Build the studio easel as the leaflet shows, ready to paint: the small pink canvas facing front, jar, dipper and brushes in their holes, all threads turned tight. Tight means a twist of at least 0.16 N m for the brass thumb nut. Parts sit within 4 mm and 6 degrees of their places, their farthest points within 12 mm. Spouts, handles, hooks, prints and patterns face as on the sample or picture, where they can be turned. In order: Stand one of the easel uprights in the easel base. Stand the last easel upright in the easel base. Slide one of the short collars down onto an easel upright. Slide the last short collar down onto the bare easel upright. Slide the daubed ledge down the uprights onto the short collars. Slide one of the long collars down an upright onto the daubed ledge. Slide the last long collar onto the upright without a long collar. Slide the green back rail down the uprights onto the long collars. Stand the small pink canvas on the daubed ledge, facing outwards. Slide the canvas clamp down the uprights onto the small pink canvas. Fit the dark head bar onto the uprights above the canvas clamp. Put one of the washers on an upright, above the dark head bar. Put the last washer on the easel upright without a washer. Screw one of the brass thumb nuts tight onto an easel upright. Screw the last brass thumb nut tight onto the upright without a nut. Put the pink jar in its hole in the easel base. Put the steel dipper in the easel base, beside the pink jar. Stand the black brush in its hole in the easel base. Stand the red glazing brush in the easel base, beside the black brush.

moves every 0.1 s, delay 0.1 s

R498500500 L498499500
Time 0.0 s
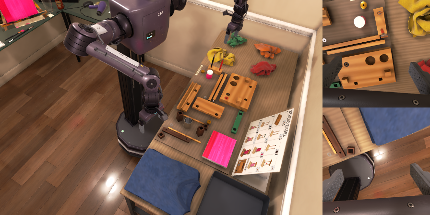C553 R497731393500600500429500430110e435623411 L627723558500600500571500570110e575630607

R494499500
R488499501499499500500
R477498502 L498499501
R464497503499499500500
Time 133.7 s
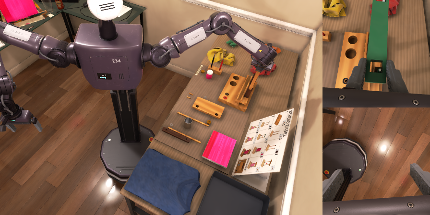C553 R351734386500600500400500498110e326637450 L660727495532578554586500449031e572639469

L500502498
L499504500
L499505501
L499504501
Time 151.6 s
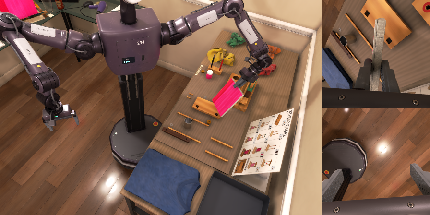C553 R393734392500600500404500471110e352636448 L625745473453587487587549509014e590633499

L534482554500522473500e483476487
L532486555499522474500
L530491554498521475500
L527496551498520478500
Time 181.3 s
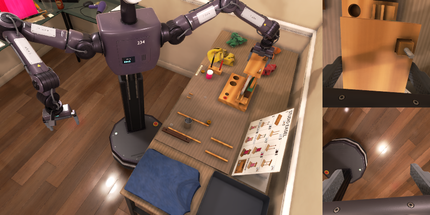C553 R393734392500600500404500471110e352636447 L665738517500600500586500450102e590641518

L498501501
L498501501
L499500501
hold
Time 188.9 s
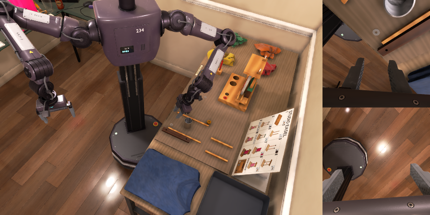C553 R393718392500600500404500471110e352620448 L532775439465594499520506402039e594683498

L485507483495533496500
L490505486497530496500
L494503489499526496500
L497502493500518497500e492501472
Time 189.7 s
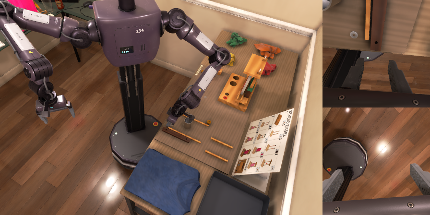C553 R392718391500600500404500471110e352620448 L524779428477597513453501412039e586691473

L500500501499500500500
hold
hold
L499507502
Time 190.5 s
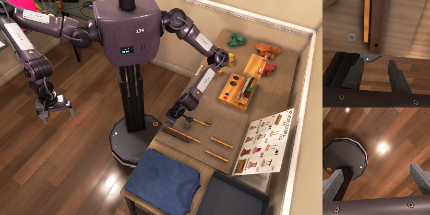C553 R392718392500600500404500471110e352620448 L522786429477597512453500412039e584694473

L492534505
L493528505
L495521504
L497514503
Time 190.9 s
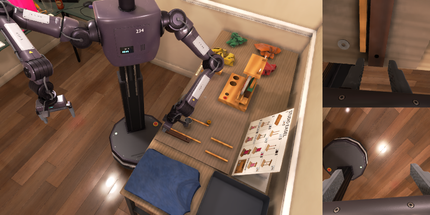C553 R392718392500600500404500471110e352620448 L518802431477597512453500412039e578701472

L499507502
L500503502
hold
hold
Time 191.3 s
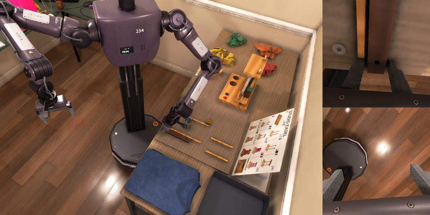C553 R392718392500600500404500471110e352620448 L517806432477597512453500412039e577702472

L501499501500500500461
hold
hold
hold
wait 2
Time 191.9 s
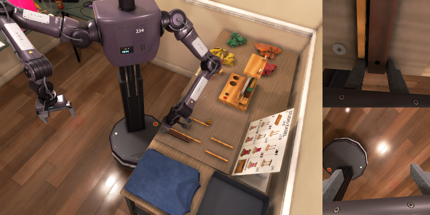C553 R392718392500600500404500471110e352620448 L517806432477597512453500412028e577702472

hold
hold
L500495501
L501489502
L507478504
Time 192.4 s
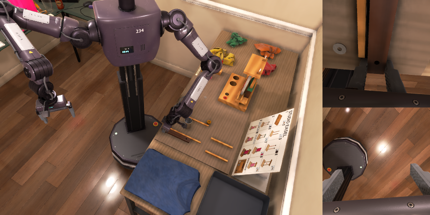C553 R392718392500600500404500471110e352620448 L517805432477597512453500412027e577702472

L512468509
L521462514500499499500
L529459519500498499500
L535459523499496500500
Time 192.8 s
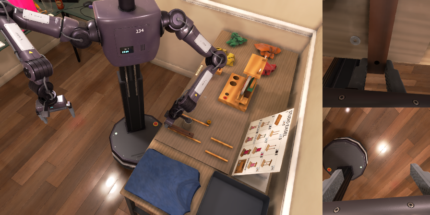C553 R392718391500600500404500471110e352620448 L523793435478597512453500412027e584696477

L539461525499493499500
L542463526499489498500
L543465526499486498500
L544468526498483499500
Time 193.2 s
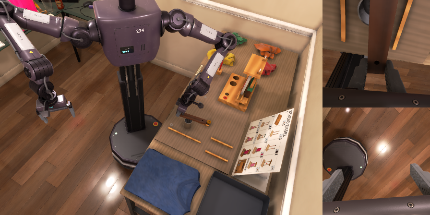C553 R393718392500600500404500471110e352620448 L540775445479597508463499407027e595679494

L544469525498480499500
L545469525498478499500
L547471525499475499500
L548472524499472500500e481453540
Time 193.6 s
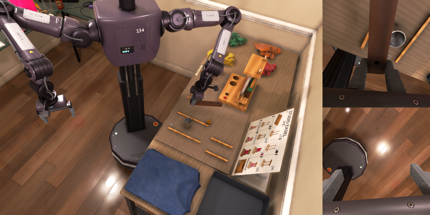C553 R393718392500600500404500471110e352620448 L560761455479598498492497400027e597655516

L548472524499470501500
L548472524499469502500
L548473524499468502500
R499500501 L549473523500468502500
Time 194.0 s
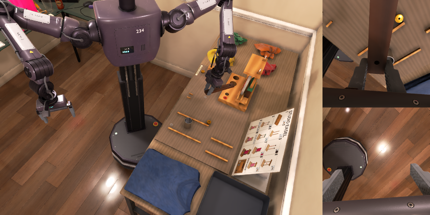C553 R393718392500600500404500471110e352621448 L582749464481597488537496407027e588636532

L550473523500470503500
L550474523500473503500
L550475523500477502500e493497507
L550476522501483501500e499500503
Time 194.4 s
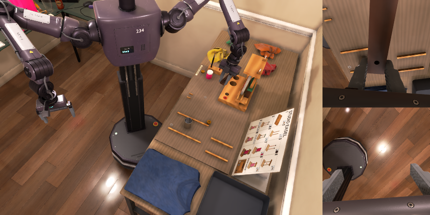C553 R393718392500600500404500471110e352621448 L605737473484597480575498434027e580628540

L551477523501489501500
L551478522500495500500
L551480522500498500500
L548484520
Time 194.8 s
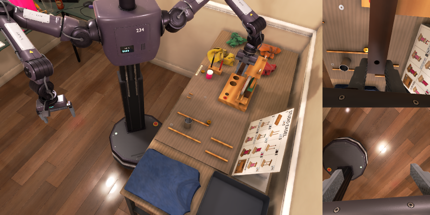C553 R393718392500600500404500471110e352620447 L628727482486596477586500449027e581628539

L543488516
L532493512
L519496508
L508497504
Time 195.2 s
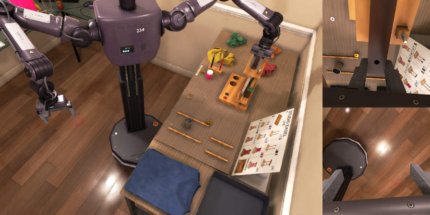C553 R393718392500600500404500471110e352620447 L648722488486596477586501449027e588629529

hold
L498499501500500499500
hold
hold
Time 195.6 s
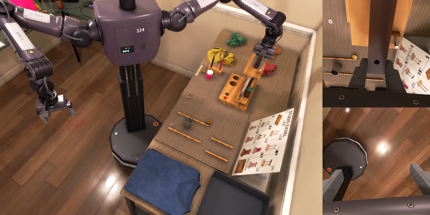C553 R393718392500600500404500471110e352620448 L650721489487596477586500450027e589630527

L505499500501500499500
L510499499502500499500
L515499499503500499500
L518499499504500498500
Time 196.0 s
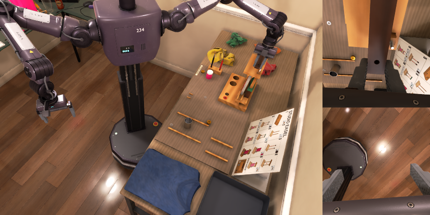C553 R393718392500600500404500471110e352620447 L652721489487597478586500449027e590631525

L512502499
L505504500501500499500
L501502501
L499501502
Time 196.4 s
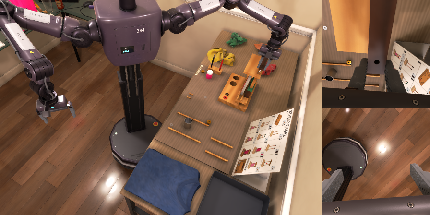C553 R393718392500600500404500471110e352620447 L658723488489598482586501449027e594634518

hold
hold
hold
hold
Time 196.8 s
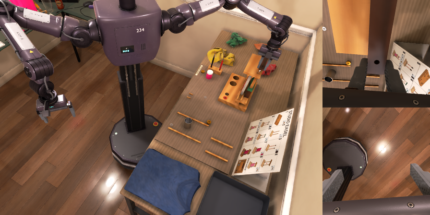C553 R393718392500600500404500471110e352620448 L659723488489598482586500449027e594634518

hold
L496499501
hold
L498498501
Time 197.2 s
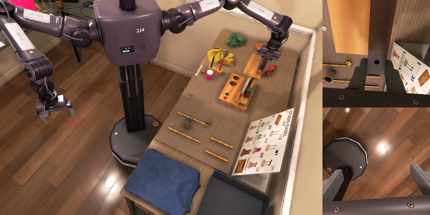C553 R393718392500600500404500471110e352620448 L658723488489598482586500449027e594634518

hold
hold
hold
hold
L498499501
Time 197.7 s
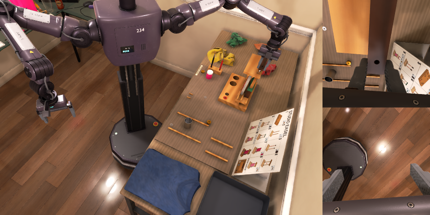C553 R393718392500600500404500471110e352620447 L658723488489598482586500449027e593634518

L498500501
L499503501
L499505501
L499504501
L499502501
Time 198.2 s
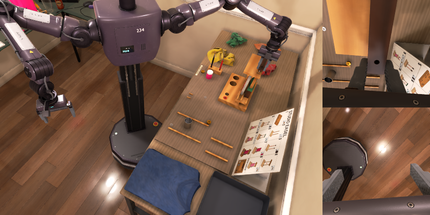C553 R393718392500600500404500471110e352620448 L658725488489598482586500449027e594635518

L498500501
hold
hold
hold
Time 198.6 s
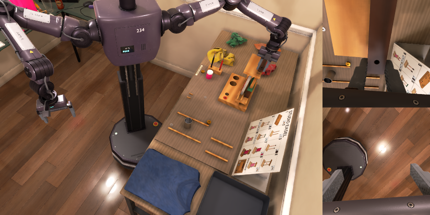C553 R393718392500600500404500471110e352620448 L658726488489598482586500449027e594635518

L498501501
L498503501
L499506501
L499507502
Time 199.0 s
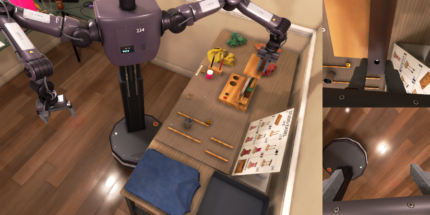C553 R393718392500600500404500471110e352620448 L658727488489598482586500449027e594636519

L498506502
L498504501
hold
L498500500499501500519
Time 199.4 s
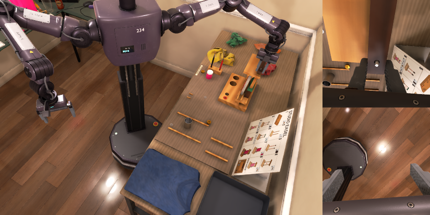C553 R393718392500600500404500471110e352620448 L659730488490598483586500449027e594637518

hold
hold
hold
hold
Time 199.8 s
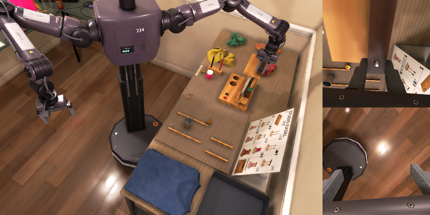C553 R393718392500600500404500471110e352620447 L658730488490598483586500449028e594637518

L498499501
hold
hold
hold
hold
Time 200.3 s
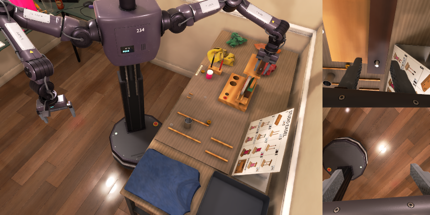C553 R393718392500600500404500471110e352620448 L658730488489598482586500449046e594637519

L499494502
L498488503500499500488
L493481507
L485478511500500500500
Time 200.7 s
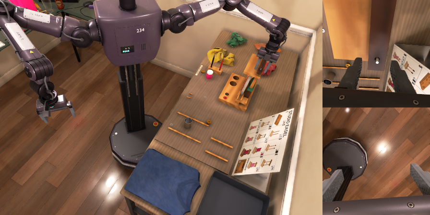C553 R393718392500600500404500471110e352620447 L658727489489598482586500449046e594636519

L472482515e479474525
L459492517e472474532
L451507517
L450521514500500500500
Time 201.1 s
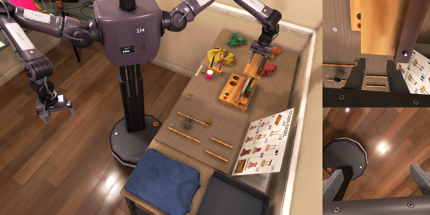C553 R393718392500600500404500471110e352620448 L645721496490598482586500449034e585626530

L454533511501499500500
L458540508502498499500
L463545506502498498500
L466547505503497498500
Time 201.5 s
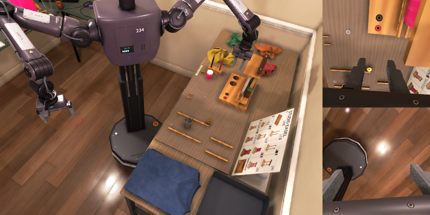C553 R393718392500600500404500471110e352620447 L626737501492598484587499451034e576625542

L469549504505497497500
L471550503506498497500
L472551502506499497500
L473552501506500497500
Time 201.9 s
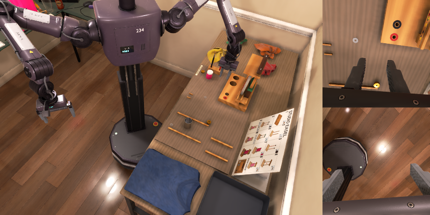C553 R393718392500600500404500471110e352620447 L612760503496600491589499454034e579631543

L472552500506501498500
L472550499505501498500
L473545498503501499500
L474538498502501500500
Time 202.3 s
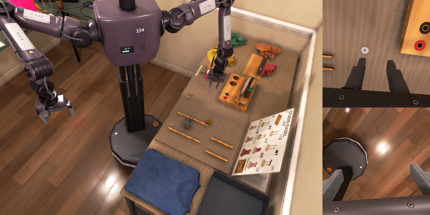C553 R393718392500600500404500471110e352620447 L600783503500600499588500453034e589642533

L480527498501501499500
L487516499
L494507500500500500500
hold
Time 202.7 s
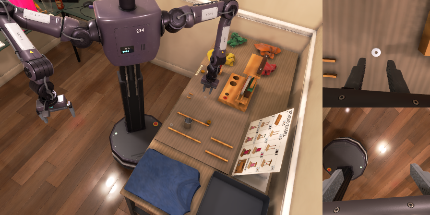C553 R393718392500600500404500471110e352620448 L593794502500600500588500453034e594651524

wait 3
L500499500
L501499500
hold
hold
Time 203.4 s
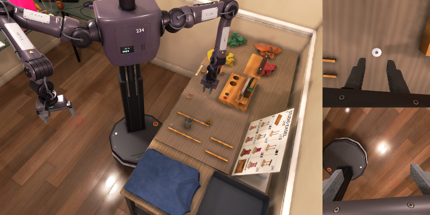C553 R393718392500600500404500471110e352620447 L593794502500600500588500453034e594652524

hold
L499506501
L499512501
L500519500
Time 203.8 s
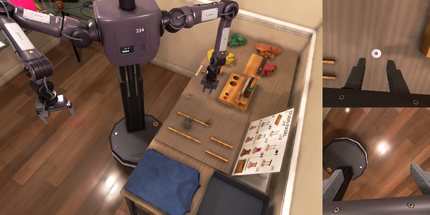C553 R393718392500600500404500471110e352620447 L593796502500600500588500453034e595653523

L500524500
L500522500
L499517501
L499511501
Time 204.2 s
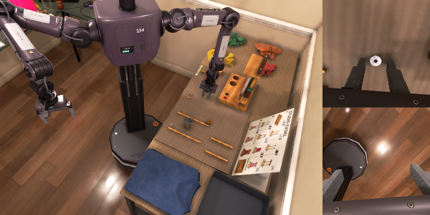C553 R393718392500600500404500471110e352620447 L593805502500600500588500453034e597660516

L499505502
L499502501
L499502501500501500500
hold
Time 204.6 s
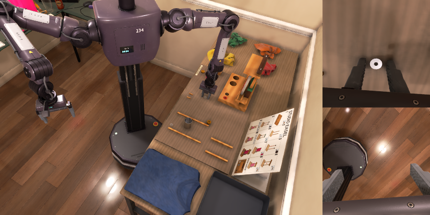C553 R392718392500600500404500471110e352620448 L593807502500600500588500452034e597663514

L500502501500500500466
hold
hold
hold
hold
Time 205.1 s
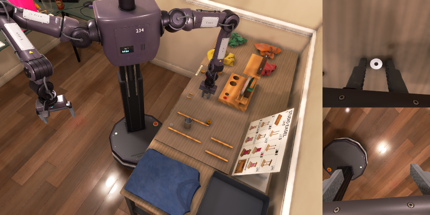C553 R392718392500600500404500471110e352620447 L593807502500600500588500452025e597663514

hold
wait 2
L500498501
L501491501
L503478502
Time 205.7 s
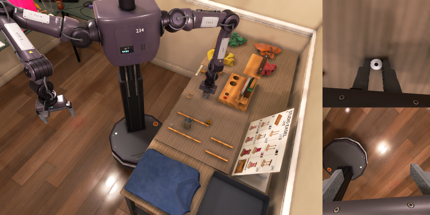C553 R392718392500600500404500471110e352620447 L593807502500600500588500452019e597663515

L506465505
L511454507
L516448509
L520446510499500500500
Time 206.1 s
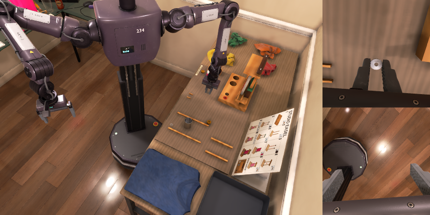C553 R393718392500600500404500471110e352620448 L597793503500600500588500452019e594650525

L523445509498500501500
L526445507497501501500e474467524
L528446504496501501500e475473520
L529448501495501502500e478477515
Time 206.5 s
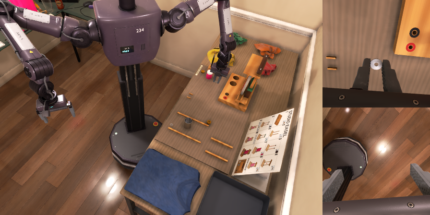C553 R393718392500600500404500471110e352620447 L607768507500600497587499452019e584634538

L531449499495501502500
L534449496495501501500
L536451492496502501500
L537455488
